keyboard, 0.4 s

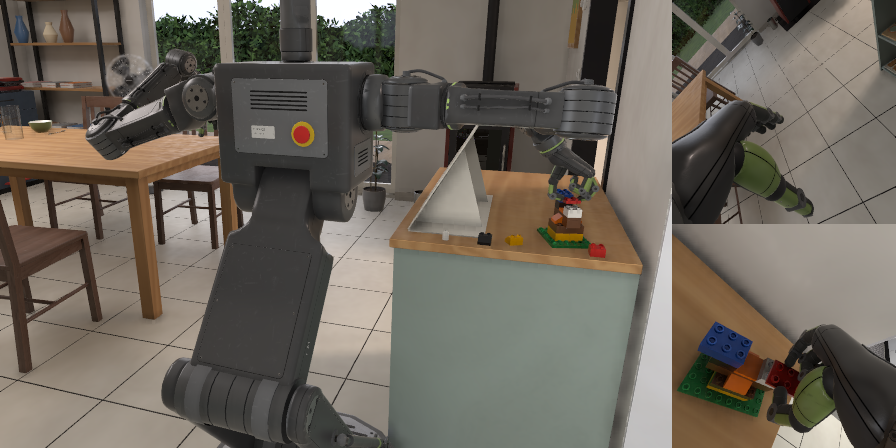R 548 352 1230, -1 100 0, 98 1 -18, 16, tips 17 25 106, 18 68 107, 6 45 63, -10 43 56, -22 42 51. L -368 238 1632, 0 100 0, -35 0 -94, 96, tips 15 12 123, 21 -106 124, 4 -106 125, -13 -107 122, -28 -104 102. Base. Camera 1265, 0 31 95, 100 0 0

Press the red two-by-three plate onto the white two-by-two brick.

R> d10 f7 w1 q6 x15
